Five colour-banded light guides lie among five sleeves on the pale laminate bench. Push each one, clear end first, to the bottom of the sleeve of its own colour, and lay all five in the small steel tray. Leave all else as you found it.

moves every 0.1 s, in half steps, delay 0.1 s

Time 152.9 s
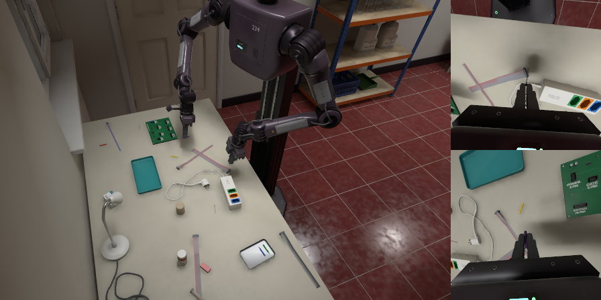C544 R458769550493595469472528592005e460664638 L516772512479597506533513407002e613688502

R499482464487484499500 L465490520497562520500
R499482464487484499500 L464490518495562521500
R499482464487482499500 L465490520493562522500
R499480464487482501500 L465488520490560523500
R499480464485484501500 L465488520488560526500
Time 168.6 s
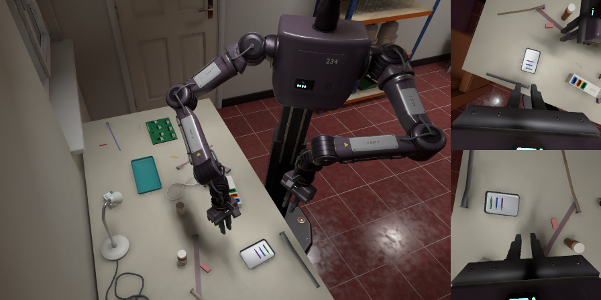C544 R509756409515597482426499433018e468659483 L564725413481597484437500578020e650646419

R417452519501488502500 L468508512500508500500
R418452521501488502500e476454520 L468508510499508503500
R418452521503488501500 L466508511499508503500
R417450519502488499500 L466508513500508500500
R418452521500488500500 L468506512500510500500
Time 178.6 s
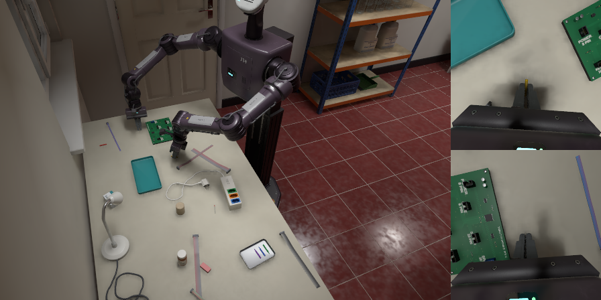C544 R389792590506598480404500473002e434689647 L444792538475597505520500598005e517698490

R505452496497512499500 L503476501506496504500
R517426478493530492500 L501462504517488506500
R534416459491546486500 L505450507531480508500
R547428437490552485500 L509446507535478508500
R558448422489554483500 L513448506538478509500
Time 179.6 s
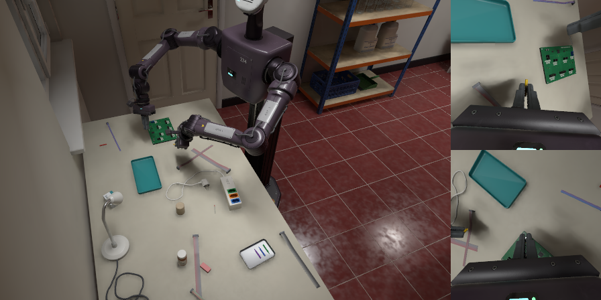C544 R408768562506592461413525544002e436685653 L449771541459582540492453588005e540702473

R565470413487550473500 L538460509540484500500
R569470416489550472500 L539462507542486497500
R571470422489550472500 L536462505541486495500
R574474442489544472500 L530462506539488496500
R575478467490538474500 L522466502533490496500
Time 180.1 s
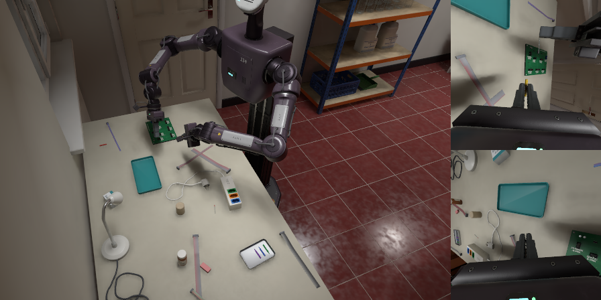C544 R427760538507585449453548574002e435692647 L459760543452563561478424561005e559706468

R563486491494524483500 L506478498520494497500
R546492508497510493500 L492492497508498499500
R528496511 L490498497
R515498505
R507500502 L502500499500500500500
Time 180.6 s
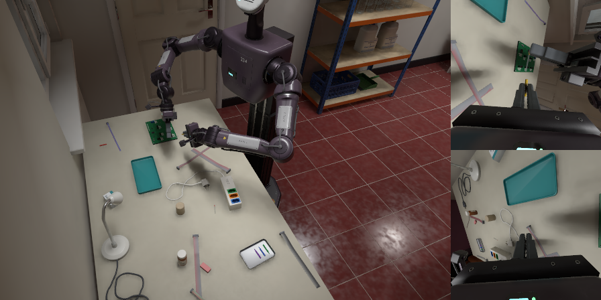C544 R441756535508582443475557578002e437693649 L460755542450553569474415547005e564707468

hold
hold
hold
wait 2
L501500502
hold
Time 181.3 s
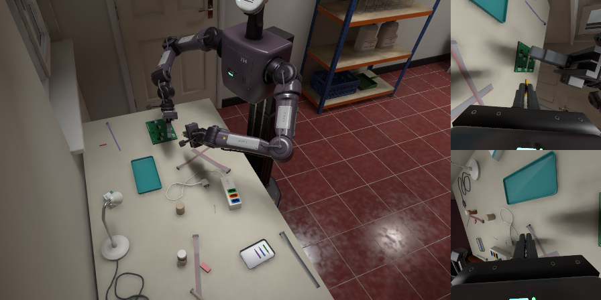C544 R442757536508582443475557578002e437693650 L460755542450553569474415547005e564707468

hold
hold
R506500500503494492500
R509502501504488483500
R507500502504490488500
hold
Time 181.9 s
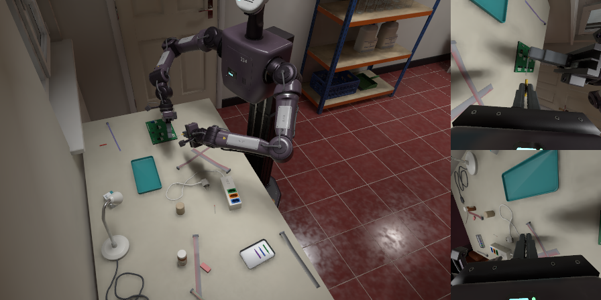C544 R443757536516582445475557578002e437694648 L460755543450553569474416547005e564707468

hold
hold
R505498502
R508500503500502500500
R510500503
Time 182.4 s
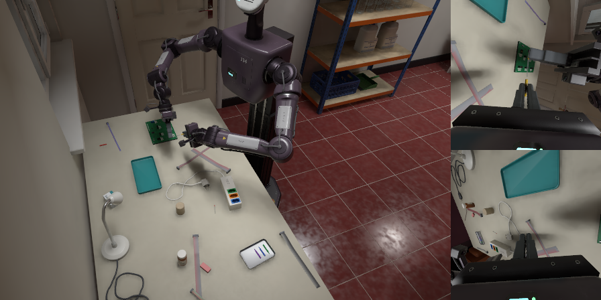C544 R443757536518582446475557578002e436694647 L460755543450553569474415547005e564707468

R510498503
R508498503
R508498503
hold
hold
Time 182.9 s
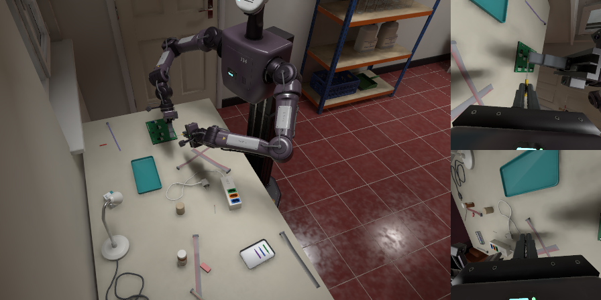C544 R445757537518582446475557579002e437694648 L459755542450553569474416547005e564707468

hold
R510498503500498500500
R517498504
R517498506
R518496508
R517496506
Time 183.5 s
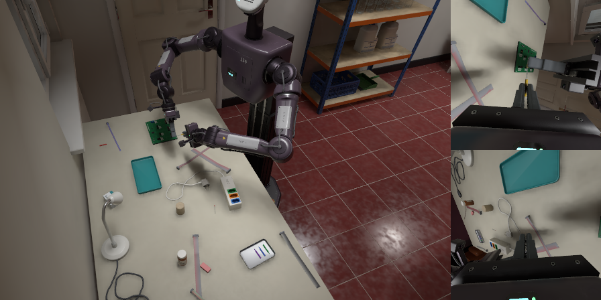C544 R447757537518582446475557578002e437694649 L459755542450553569474416547005e564707468

R519498506
R517498506
R517498506
R515498505
R512498504
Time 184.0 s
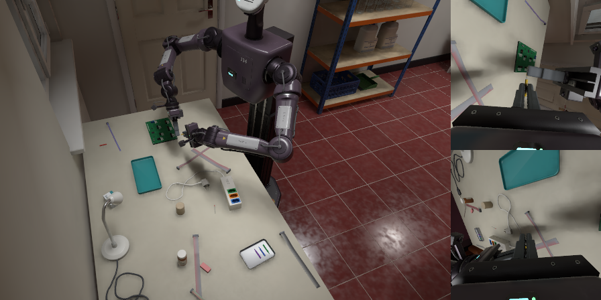C544 R451756539518582446475557578002e438693651 L460755543451553569474415547005e564707468

R510498503
R510498503
hold
hold
R506500500501498497500
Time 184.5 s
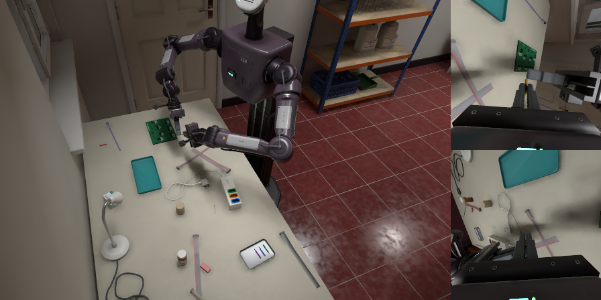C544 R453756540517582446475557578002e438692652 L460755543451553569474415547005e564707468

hold
hold
R503498501
R500498500500500500513
hold
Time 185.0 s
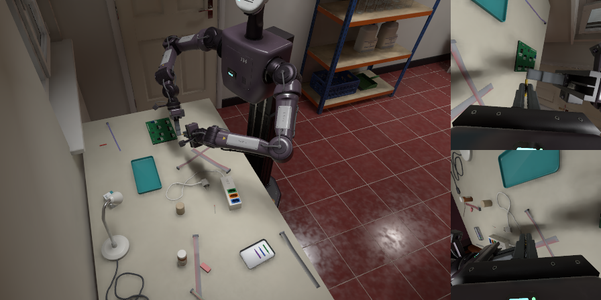C544 R453756540518582446475557578002e438693651 L460755543451553569474415547005e564707468

hold
hold
hold
hold
R500498500
R488490502
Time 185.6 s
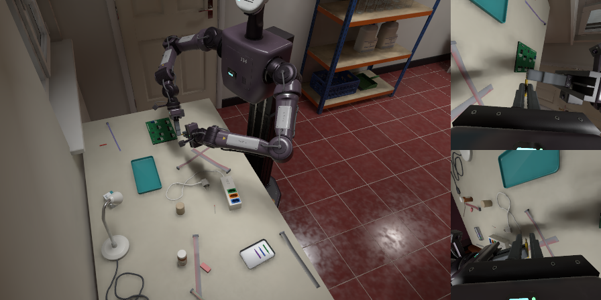C544 R453756540518582446475557579015e438693651 L459755542450553569474416547005e564707468

R476482505 L505500496
R472482504499496503500 L514502480499496492500
R470484501499490509505 L525506458497490480500
R458486503498476524500 L539512434494486474500
R446488504497460537500 L549516415493484471500
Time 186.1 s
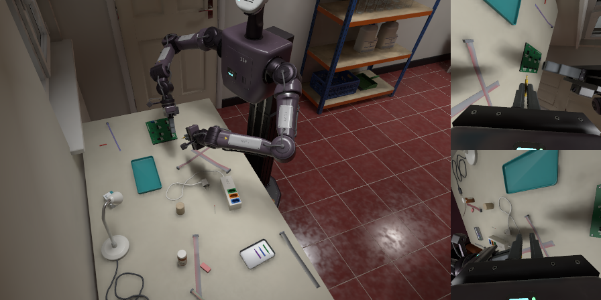C544 R445752540517583447467556576015e437690651 L463756536453559565463419546005e566705467

R441494508497452544500 L552516407495482470500
R440498510500450545500 L552516407493480471500
R437502513502450544500 L553516409491480471500
R437506513502450544500 L553514409491480471500
R439508515504450544500 L552514407491478471500
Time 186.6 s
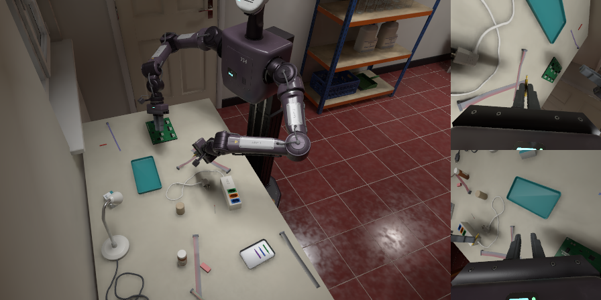C544 R427752542506587451418532548020e435688650 L477761510460575553435437541005e577696462

R439508515506450543500e490488491 L553516409492478473500
R439508515507450542500 L553516409490478474500
R439508515509448541500 L554514407488476475500
R439510515511448539500 L554514407489476476500
R439510515512448538500 L552514407487476477500
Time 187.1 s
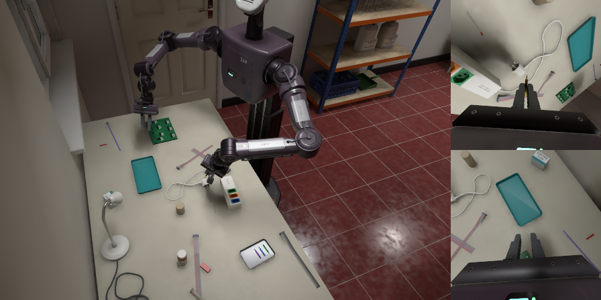C544 R410755546493590457400493502020e433685648 L492765484471588538413459528005e584689460

R439508515515448539500 L553514409487474477500e509478495
R440508516515448539500 L555514408487474477500
R440508516516448537500 L554514407486474480500
R439508515518448536500 L553514409485472482500
R439510515520446535500 L553512409485472482500
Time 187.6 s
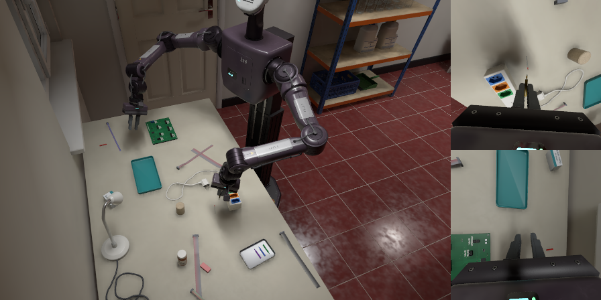C544 R392758550481591463421464451020e431684646 L507770458483596521402481508005e588684459

R439508515522446535500 L552512407483472483500
R440508516524448534500 L552512407483472483500
R440508516523448532500 L553512409483474483500
R440508516525448531500 L555512408482472486500
R440508516528448530500 L553512409480472486500
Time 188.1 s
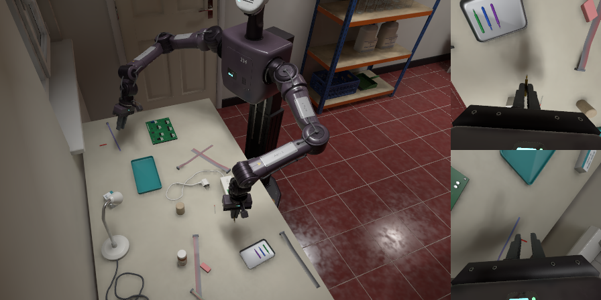C544 R374761554469590470469461413020e429684641 L522773432496600503401497483005e589683459

R439506515528448530500 L553512409479472489500
R439506515530450529500 L551512410479472489500
R444506515529454525500 L550516417479474491500
R451506512526458522500 L541518429482478492500
R464504512524462519500 L531520447483482494500
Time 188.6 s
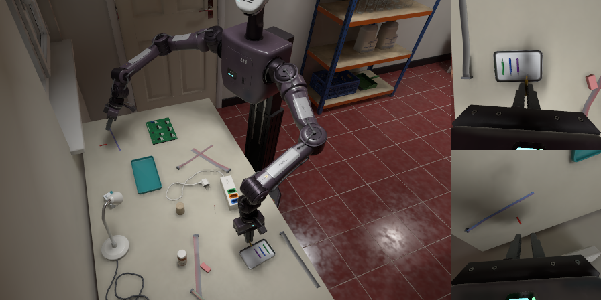C544 R357763557459588477522485403020e427683635 L536778407508598485409501458005e587683459

R476502509521470516500 L523516464485484495500
R487498505511484511500 L511510483
R497500503503494503500 L503502497
L501498502498500501500
hold
